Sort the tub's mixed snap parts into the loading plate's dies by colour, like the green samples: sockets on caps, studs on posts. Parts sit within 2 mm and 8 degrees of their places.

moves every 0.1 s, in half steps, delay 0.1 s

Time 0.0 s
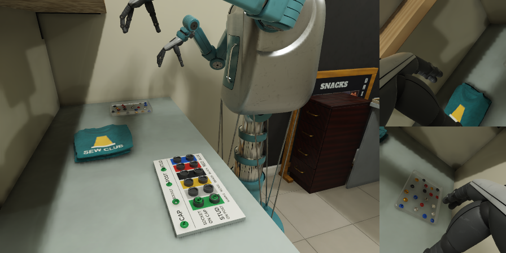C524 R476548556500600500400500496096t515488623i521606624m504606625e542546594 L457504476500600500600500504096t515512623i521394624m504394625e494468405

hold
Rt500506501i500494501m500494500 L502500493
Rt500511501i500489501m500488500 L506500482
Rt500511501i500488501m500488500 L514500460
Rt500512500i500489500m500488500 L524500434
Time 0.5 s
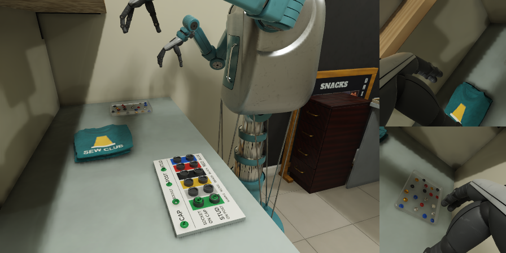C524 R476548556500600500400500496082t515498624i521595626m504596625e542546594 L459504472500600500600500504096t515512623i521394624m504394625e495468401

Rt500512500i500489500m500488500 L531500414
Rt500512500i500490500m500488500 L534500401
Rt500512500i500489500m500488500 L536500397e556512404
Rt500511500i500489500m500488500 L537500396e567510405
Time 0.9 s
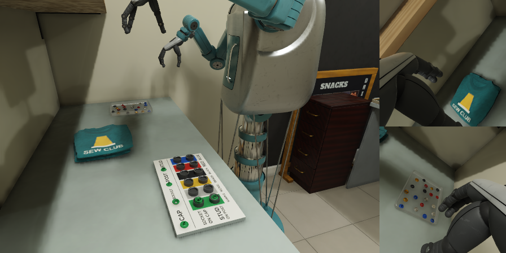C524 R476548556500600500400500496053t515513625i521581626m504581625e542546594 L465504453499600501600501504096t515512623i521394624m504394625e504471382

Rt500510500i500488500m500488500 L537500402
Rt500509500i500487500m500488500 L533500410
Rt500510500i500494500m500495500 L527500425
Rt500505500i500495500m500495500 L521500440
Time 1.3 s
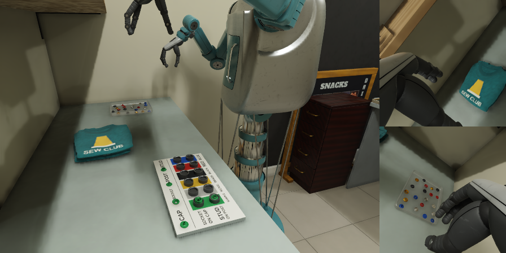C524 R476548556500600500400500496027t515525625i521567626m504567625e542546594 L473504434499600501600501504096t515512623i521394624m504394625e519475366

Rt501508498i500492498m500496499 L513500456
Rt500502500i500498500m500498500 L509500473
Rt500506499i500495499m500498499 L504500486
Rt501514496i500491497m500495498
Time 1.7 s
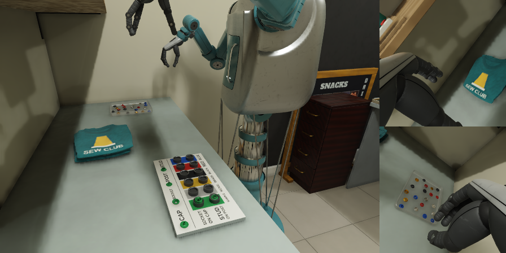C524 R476548556500600500400500496017t515530624i521562625m504564625e542546594 L475504427500600500600500504096t515512623i521394624m504394625e525477362

Rt500501500i500500499m500499500
Rt499495501i500506501m500502501 L500500500
Rt499492502
B498502504
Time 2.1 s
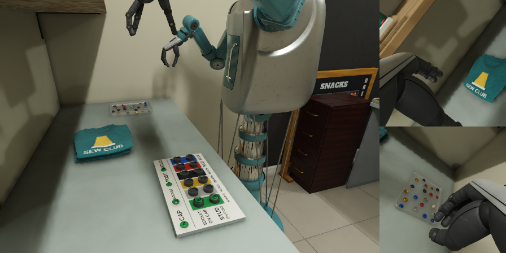C524 R476548556500600500400500496017t515531624i521563625m504563625e542546594 L475504427500600500600500504096t515512623i521394624m504394625e525477362

B493507514
B486514528
B479521542
B472526554
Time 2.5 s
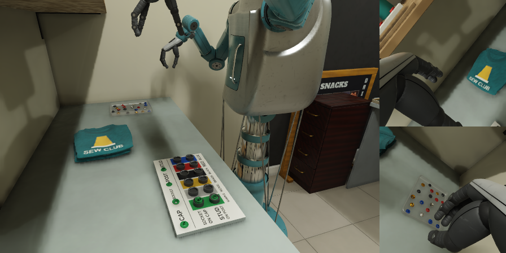C524 R477548543500600500401500488019t515530624i521564625m504564625e539546586 L485504415500600500599500512096t515512623i521394624m504394625e540477353

B467530563
B464532570
B463534573
B463534573
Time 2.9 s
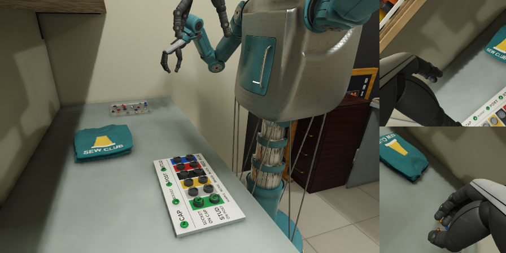C524 R483548510500600500405500468019t515530624i521564625m504564625e535546565 L518504386500600500595500532096t515512623i521394624m504394625e584477337

B464533571
B466530566
B471527557
B476522546
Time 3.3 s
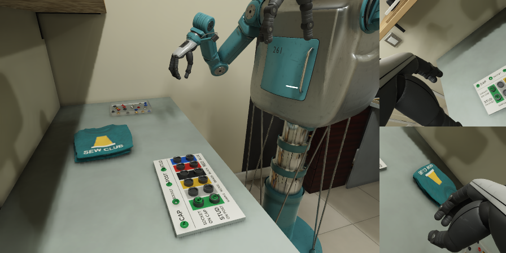C524 R497548479500600501413500450019t515530624i521564625m504564625e536546543 L555504364499600500587500550096t515512623i521394624m504394625e629477330

L496500501 B483516534
B490510521
hold
hold
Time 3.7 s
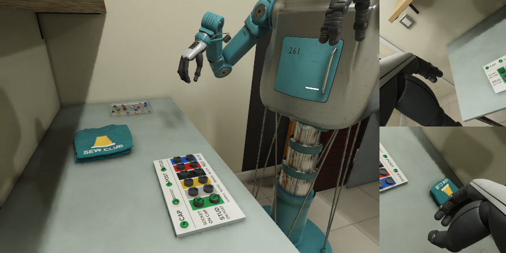C524 R503548469500600501417500444019t515530624i521564625m504564625e538546536 L570504359499600500583500556096t515512623i521394624m504394625e646477330

hold
hold
hold
hold
